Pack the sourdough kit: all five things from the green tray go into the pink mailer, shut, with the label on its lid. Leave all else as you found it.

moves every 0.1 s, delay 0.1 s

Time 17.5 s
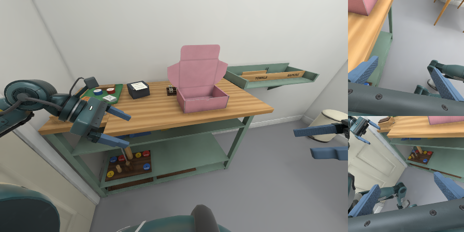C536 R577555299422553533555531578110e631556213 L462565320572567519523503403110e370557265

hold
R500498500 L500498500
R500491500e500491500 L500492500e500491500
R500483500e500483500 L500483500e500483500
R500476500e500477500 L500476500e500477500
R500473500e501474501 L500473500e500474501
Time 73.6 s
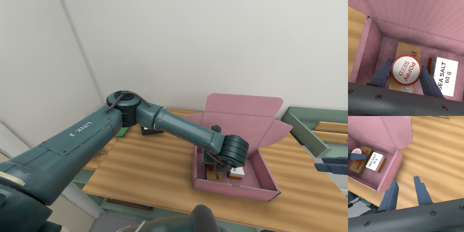C536 R603577297475579556591500541032e624571201 L538609320508589545599500483056e465545320

hold
L500500500
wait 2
L500488499
L499475498
L496461498
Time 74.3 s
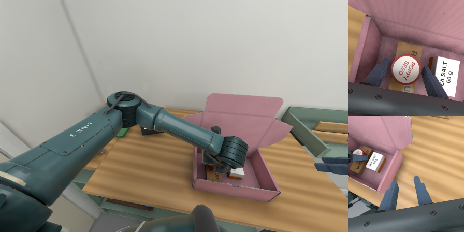C536 R603577297475579556591500541032e624571201 L538609320508589545599500483068e465544320

L491455499500499500500
L476461501
L461473504500498500500
L450485507
L446494509500498501500
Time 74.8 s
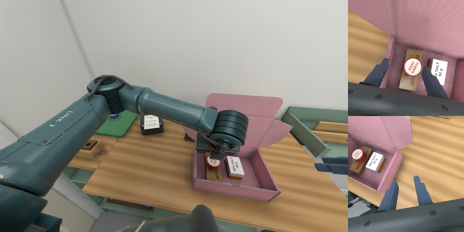C536 R603577297475579556591500541032e624571201 L529588320507589545599500485068e454534322

L446499511500497501500
L447500513500497501508
L447500517500497500500e441499489
L449501520500498500500e443499484
L450501524500498500500e445502480
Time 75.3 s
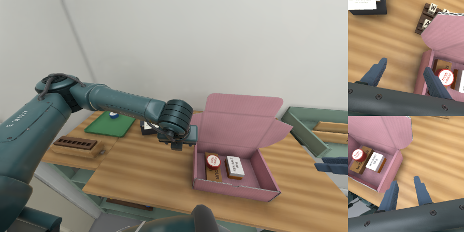C536 R603577297475579556591500541032e624571201 L503586325505589545599500489076e425534321

L451501527500498501500e449504477
L452501529500497501500e454504475
L454501530e457505473
L456501532501498500500e465504474
L456502533501498500500
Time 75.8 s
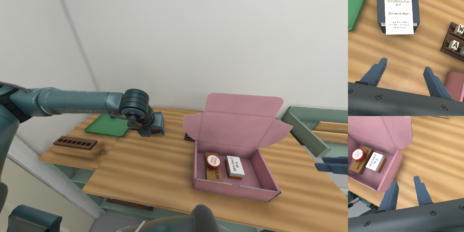C536 R603577297475579556591500541032e624571201 L474587341503589545600500493076e398535308

L456501534500497500500
L456501533500497500500
L457501533
L456502533501498500500
L456502534
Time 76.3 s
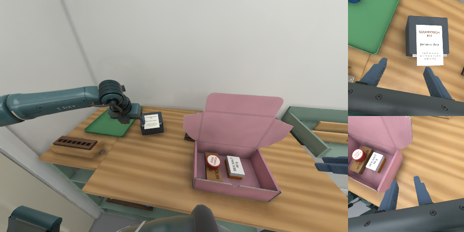C536 R603577297475579556591500541032e624571201 L453587357501589546600500497076e385538296

L456501534500498500500
L456501534500497500500e496499494
L456502533501497500500e498498497
L456501533501498500500
L456502533501498500500
